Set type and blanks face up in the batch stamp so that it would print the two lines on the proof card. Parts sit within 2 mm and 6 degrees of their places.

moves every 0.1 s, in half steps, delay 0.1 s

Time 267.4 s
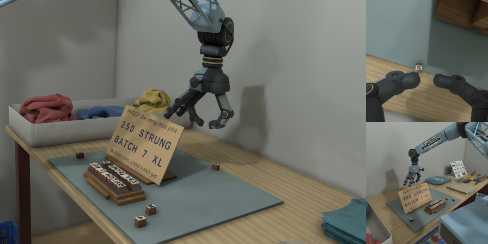C514 R523572531499600499421500561020t500477658i530624657m500520660r470624657e467459435

R536588514
R523564508
R516544504
R508526501
hold
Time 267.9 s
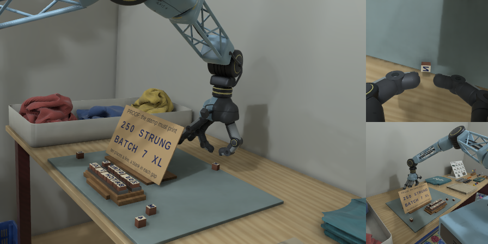C514 R532592536500600499422501562020t500477658i530624657m500520660r470625657e474475443

hold
hold
hold
hold
R501504496
hold
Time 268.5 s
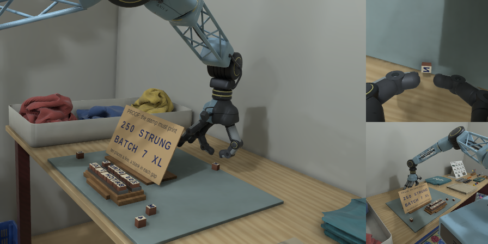C514 R532593536501600499422502562020t500477658i530624657m500520660r470625657e474475443

hold
hold
R502514500
R502526500
R502532500
R502528498e504518555
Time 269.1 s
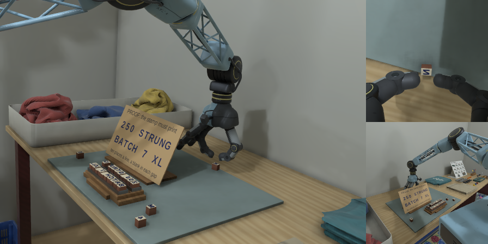C514 R532596536501600499422501562020t500477658i530624657m500520660r470625657e474476444

R502522498
R502516498
R502510498
hold
R500506498
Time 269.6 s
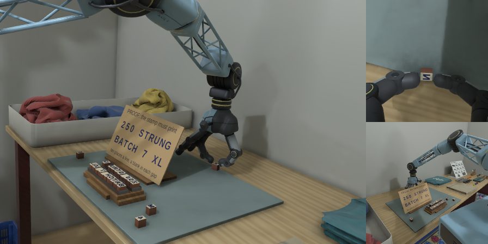C514 R533600536501600499422502562020t500477658i530624657m500520660r470625657e475480444

R500504498t500502500m500498500
Rt500505500m500495500
Rt500505500m500495500
Rt500505500m500495500
Rt500499500m500499500
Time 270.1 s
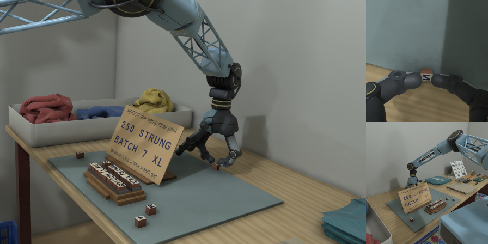C514 R533600536501600499422502562013t500481658i530624657m500517661r470625657e475480444

Rt500501499i500498502m500496498r500498502
Rt500502498i500494505m500495497r500493506
Rt500502498i500493506
Rt500503498i500492506m500495498r500492506
Ri500492506r500492506
Ri500492506r500492506
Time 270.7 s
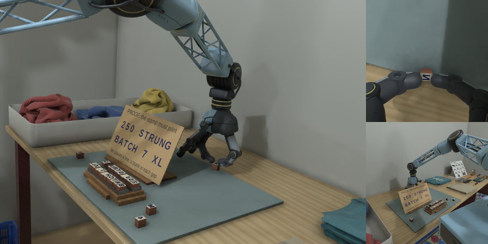C514 R533600536501600499422502562013t500480658i530618663m500516660r470618663e475480444

Ri500492505r500492505
R502496498i500492505r500493505
R500486498i500492505r500494503
R494468501i500493504r500495503
R488448502
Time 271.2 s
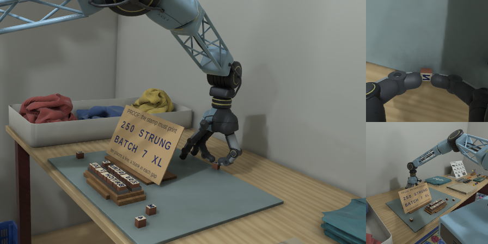C514 R533598536501600499422502562013t500480658i530606671m500516660r470606671e475479444

R482420501i500497502r500496502
R474398498e473430530
R463386488e466420521
R457390475e461416514
R448402456e455414501
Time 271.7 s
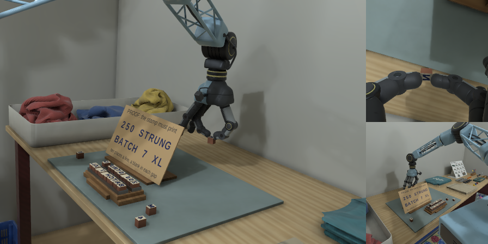C514 R526576536502600499422502562013t500480658i530601674m500516660r470601674e469462439

R437416438499498504500e451414489
R427440422499492504500e449420478
R415460418500482502500e449428476
R399482434500462502500e454442483
R387496455499444504500e466458497
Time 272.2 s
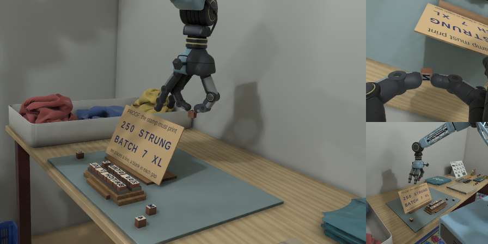C514 R508555520502600499418502557013t500480658i530600674m500516660r470600674e455441421

R385524473499430504500e486480510
R388550479499422504500e507500521
R394570478499418504500e522518530
R403580475500418502500e531528535
R409586470500424502500e538532542
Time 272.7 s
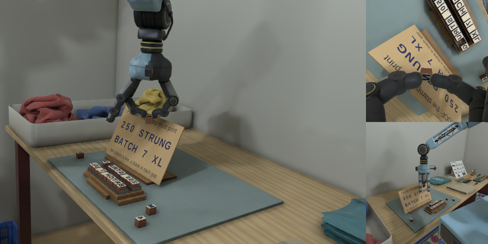C514 R477563513502600499400502496013t500480658i530600674m500516660r470600674e449438408

R418588469500432502500e543534553
R433580472500446502500e541532561
R451566474500462502500e539526564
R471548479500478502500
R486532484500490502500
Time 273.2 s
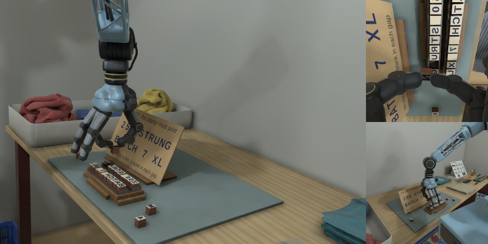C514 R457584506502600500418501443013t500480658i530600674m500516660r470600674e454447404

R495520491
R501512496
R502508498
hold
hold
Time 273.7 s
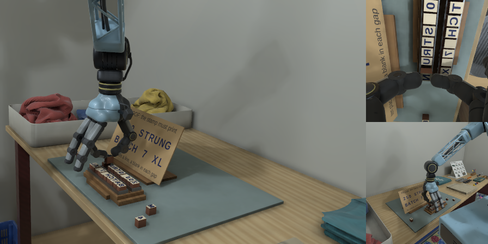C514 R455589504501600500421501439013t500480658i530600674m500516660r470600674e456449404

hold
hold
hold
R505502497
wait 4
R504506499502500500500
R504510499
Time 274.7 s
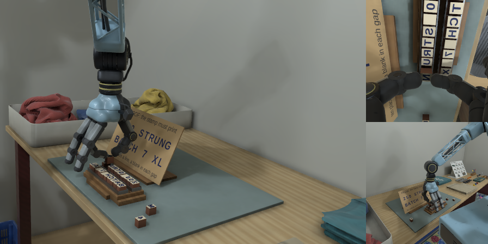C514 R455589504501600500421501439013t500480658i530600674m500516660r470600674e456449404

R503512496
R503512496
R502512498
R504510499
hold
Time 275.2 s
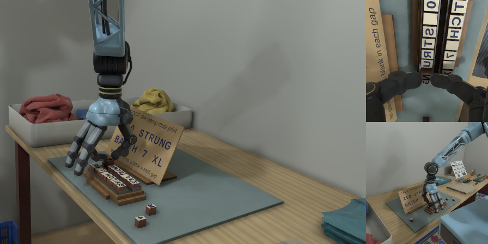C514 R455591504501600500421501439013t500480658i530600674m500516660r470600674e457451405

hold
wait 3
R503506496
R503508496
R502510498
R502510498
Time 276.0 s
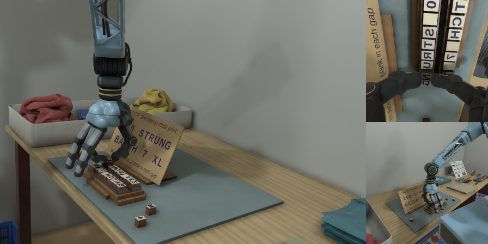C514 R455592504501600500421501439013t500480658i530600674m500516660r470600674e457451405

R502510498
R503510496
R503508496e523506564
hold
hold
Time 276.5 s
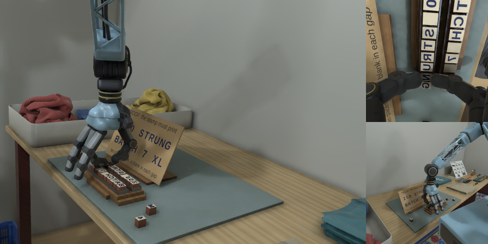C514 R455594504501600500421501439013t500480658i530600674m500516660r470600674e458453405

R502502498m500496498
R502500498t500501499m500499499
R502498498t500499500m500501500
R502490498
R505470497
R505446497t500497500i500511493m500504500r500511494e493464549
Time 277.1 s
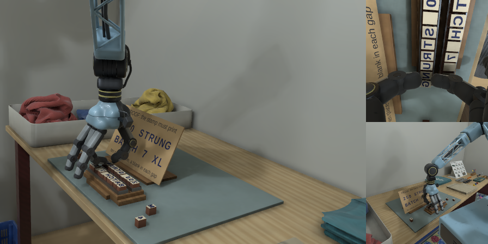C514 R455593504501600500421501439013t500480658i530600674m500516660r470600674e458452405

R503420496t500493500i500516490m500507500r500516490e482452542
R503402496t500490501i500516489m500510500r500516489e472442536
R505390493t500489502i500514490m500511500r500513490e465436533
R507384491t500493501i500509492r500509492e461438531
R508380489t500496500i500506495r500506495e461440531
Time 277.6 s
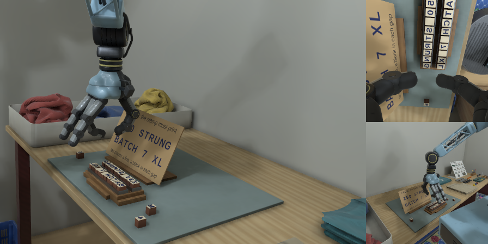C514 R455570504502600500421502439032t500471659i530618663m500526660r470618663e446439397

R508380487t500498499i500502498r500504497e463444531
R511382479t500499499e463448529
R517388470i500505496e466456525
R522410451e473466518
R530440436498500502500i500503497e482476513
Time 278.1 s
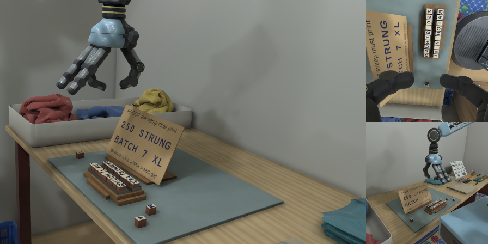C514 R457538500502600501421502439040t500467658i530622659m500530660r470625657e429429385

R533476430e493484517
R532504436
R525520453
R514524474
R505518491
